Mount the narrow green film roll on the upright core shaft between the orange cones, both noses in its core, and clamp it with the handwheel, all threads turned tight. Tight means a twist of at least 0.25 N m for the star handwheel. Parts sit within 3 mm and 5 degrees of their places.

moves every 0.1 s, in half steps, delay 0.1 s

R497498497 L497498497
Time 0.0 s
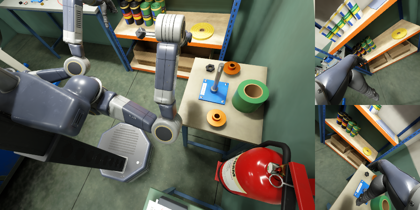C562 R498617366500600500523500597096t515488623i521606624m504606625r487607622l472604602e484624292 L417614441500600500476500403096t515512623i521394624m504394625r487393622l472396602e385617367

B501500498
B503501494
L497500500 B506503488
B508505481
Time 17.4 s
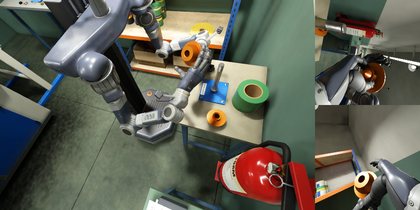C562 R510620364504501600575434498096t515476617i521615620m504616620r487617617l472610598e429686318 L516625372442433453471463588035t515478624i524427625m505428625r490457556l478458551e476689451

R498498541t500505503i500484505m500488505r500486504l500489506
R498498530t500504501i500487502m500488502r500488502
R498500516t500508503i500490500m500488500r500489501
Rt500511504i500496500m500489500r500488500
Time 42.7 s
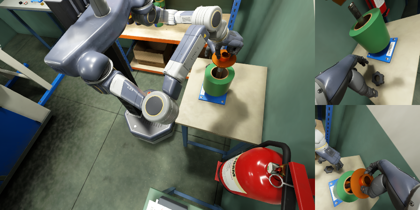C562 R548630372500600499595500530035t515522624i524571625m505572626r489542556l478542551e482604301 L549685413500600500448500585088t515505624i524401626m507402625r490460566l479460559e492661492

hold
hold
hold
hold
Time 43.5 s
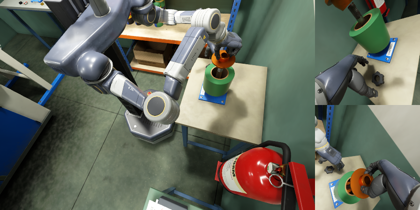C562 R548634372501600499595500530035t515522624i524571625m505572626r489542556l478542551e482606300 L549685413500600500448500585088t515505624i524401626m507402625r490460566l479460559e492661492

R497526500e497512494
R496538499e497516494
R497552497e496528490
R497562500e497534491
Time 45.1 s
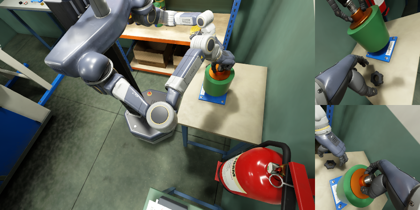C562 R548655372501600498595499530039t515519625i524572626m505574626r489543556l478542551e481616298 L549689413500600500448500585078t515499624i524406626m507407625r490460566l479460559e490664491

R497476500t500497500i500504500m500503500 L499540499t500495500i500504500m500505500
R497454500t501493500i500507500m500507500r500499502l500499501 L497538500t500495500i500504500m500505500e486508494
R497428497t501488500i500513500m500512500r501497503l501497503 L497534500t500495500i500504500m500505500
R497414494503500500500m501509500r500498506l501498505e499460501 L497530500t500495500i500504500m500505500
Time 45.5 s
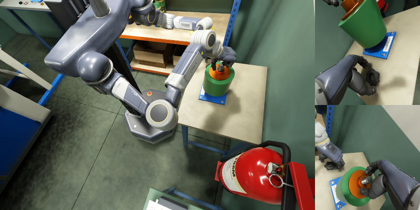C562 R548646372501600498595499530054t515512625i524580626m505582626r490541558l478540552e482612298 L549698413500600500448500585067t515493624i524411626m507413625r490460566l479460559e486667490

R489430477508496503500t500495500r500499504e486476486 L499522499t500495500i500504500m500505500
R480460453515494507500r500500503e469506463 L499516499t500496500i500504500m500505500
R470498429521494507500r500500502l500500502e449544438 L499508499t500496500i500504500m500505500
R462528412522494509500r500500502e435562433 Lt500496500i500504500m500505500
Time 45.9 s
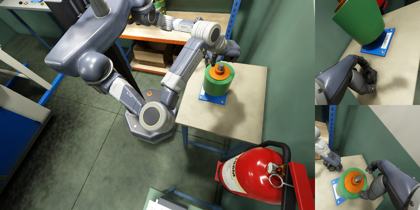C562 R544637363497600509594500534064t515507625i524587626m506586626r490540562l478539556e475613291 L549702413500600500448500585056t515488624i524416626m506419625r490460566l479460559e484668489

R459542406522494509500r500500502l500500502e422572437 Lt500496500i500504500m500505500
R460542410520492509500r500500502 Lt500496500i500505500m500505500
R463538416518492507500r500500502l501500502 Lt500501500i500505500m500505500
R466538425518494507500r500500502 Li500505500m500499500
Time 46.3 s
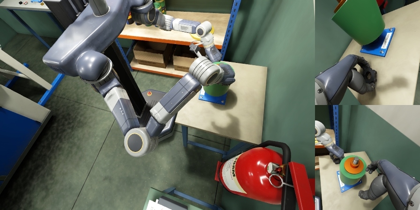C562 R535646344490597524592500539064t515507625i524587626m506586626r490540565l478539559e458628279 L549702412500600500448500585048t515485624i524421626m506424626r490460566l479460559e484668489

R474528442514496506500 Li500505500
R482518462507498504500 Lt500499500i500501500m500501500
R490508481503498503500 Lt501486498i499505499m500508498r500500498l500500499
Lt502473495i499511498m499514496r500500497l500500497
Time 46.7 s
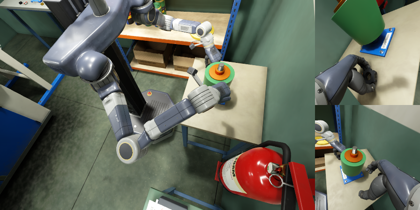C562 R531650334487594531591500541064t515507625i524587626m506586626r490540566l479539559e451635277 L549702412500600500448500585047t515486624i524424626m507425625r490460566l479460559e484668489

Re501492496 Lt503466491i499516496m499516495r500500497
Li499517496r500500497l501500497
R499498499 Lt502467491i499518496m500516495r500500497
Lr500500497l501499498
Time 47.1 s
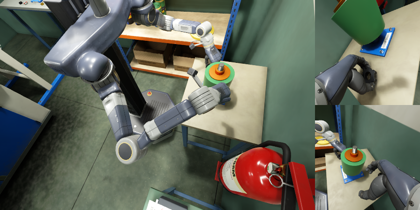C562 R531650334486594531591500541064t515507625i524587626m506586626r490540566l479539559e450634277 L549702412500600500448500585043t515484624i524424625m507427625r490460562l479460556e484668489

L499496501m499516495r500500497l500500498
L497480500
L497456500t503467491r500499497l500500498
L500432500500494500500
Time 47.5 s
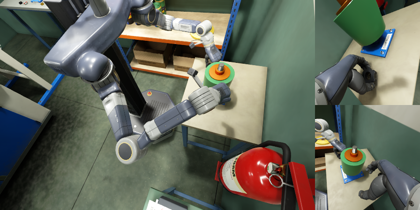C562 R531650334486594531591500541064t515507625i524587626m506586626r490540566l479539559e450634277 L549698412500600500448500585043t515484624i524424625m507426625r491460559l479460553e486667490

L500412500500490500500
L497402500500486500500r499499499l500499499
L497398500500482500500e551450509
L499398499501480501500e556442509
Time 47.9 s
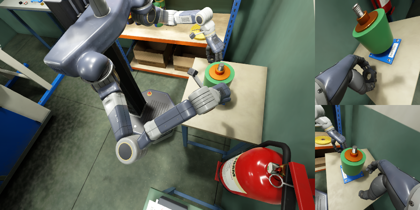C562 R531650334486594531591500541064t515507625i524587626m506586626r490540566l479539559e450634277 L549677412500600500439500579043t515484624i524424625m507427625r490459557l479459552e495659492

L499398496500482500500r500499499l500499499e559440501
L497400483500482500500e565434493
L496406467500480500500
R497498500 L498418446500478500500
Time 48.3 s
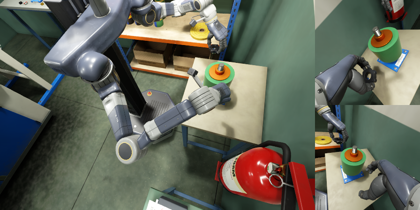C562 R531650334486594531591500541064t515507625i524587626m506586626r490540566l479539559e450634277 L549655409500600500428500569043t515484624i524424625m507427625r490458556l478458551e509644490

L498430429500478500500
L497440419500480500500
L497446414500482500500e566432422
L497450411500482500500e558434410
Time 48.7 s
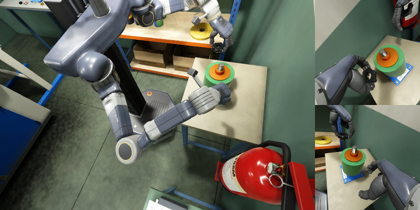C562 R531650334486594531591500541064t515507625i524587626m506586626r490540566l479539559e450634277 L549642391500600500418500557043t515484624i524424625m507427625r490458556l478458551e526629475

L496454412500480500500e547436405
L496466418500480500500e534450411
L497480428499482499500e521464421
L498504455499486499500e511488453
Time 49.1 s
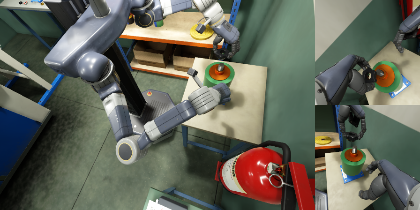C562 R531650334486594531591500541064t515507625i524587626m506586626r490540566l479539559e450634277 L548634373500600500411499545043t515484624i524424625m507427625r490458556l478458551e534618455

L499522484500490500500
L500520500
L499506504499498499500
L497500503
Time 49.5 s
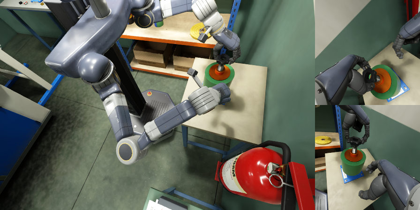C562 R531650334486594531591500541064t515507625i524587626m506586626r490540566l479539559e451635277 L549638371500600500408500540043t515484624i524424625m507427625r490458556l478458551e534618453

Lt504467491i498518496r500499499
L499500501499500501500
L499506501497500506500
L500510500497500511500
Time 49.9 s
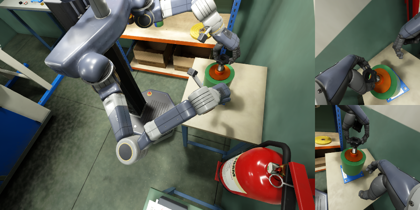C562 R531650334486594531591500541064t515507625i524587626m506586626r490540566l479539559e451635277 L548639371498600499408499540043t516484624i524424625m506427625r490457556l478458551e534619453

L500514500497500511500
L500518500497500508500
L500520500
L497524500
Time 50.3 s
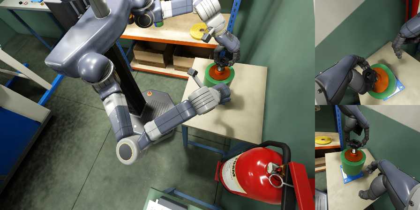C562 R531650334486594531591500541064t515507625i524587625m506586626r490540566l479539559e451635277 L549643370492600497409493540043t516484624i524424625m506427625r490457556l478458551e534623454

L496522501
L496518501499504501500
L496512501499516501500
L496508501501528501500
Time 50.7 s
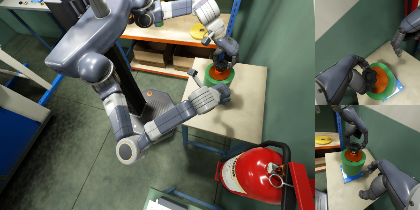C562 R531650334486594531591500541064t515507625i524587626m506586626r490540566l479539559e451635277 L549645370492600496411495545043t516484624i523425625m506428624r490457556l478458551e533626455

L496508501501534501500e496508515
L494508500501534501500
L494508500503534503500t502466491m500514497
L494508500503536503500
